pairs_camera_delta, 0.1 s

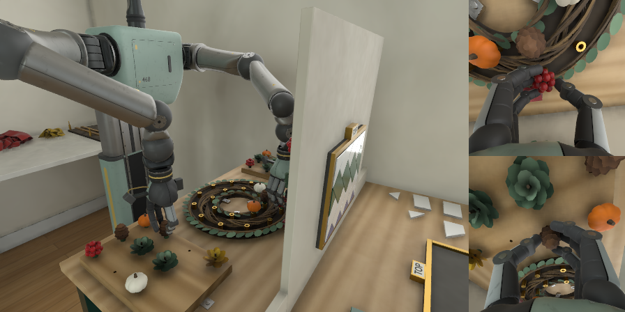R -188 195 719, 0 94 34, -62 -27 73, 28, tips 0 -17 142, 23 14 144, 0 29 148, -23 14 144. L 162 142 867, 0 94 33, 78 -21 59, 33, tips 0 20 143, 23 -16 144, 0 -30 147, -23 -17 145. Base. Camera 470, 0 -94 -34

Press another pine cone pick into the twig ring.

R: position x=+1 y=+0 z=+0 grip=-15 thumb thumb_x=+0 thumb_y=+21 thumb_z=-11 index index_x=+0 index_y=-9 index_z=-3 middle middle_x=+0 middle_y=-30 middle_z=-10 ring ring_x=+0 ring_y=-9 ring_z=-3 | L: position x=+0 y=-2 z=-2 rotation rx=+0.1 ry=+0.0 rz=+0.1 grip=-15 thumb thumb_x=+0 thumb_y=-23 thumb_z=-10 index index_x=+0 index_y=+7 index_z=-2 middle middle_x=+0 middle_y=+23 middle_z=-6 ring ring_x=+0 ring_y=+9 ring_z=-3 | base forward=+0 left=+0 turn_left=+0.0
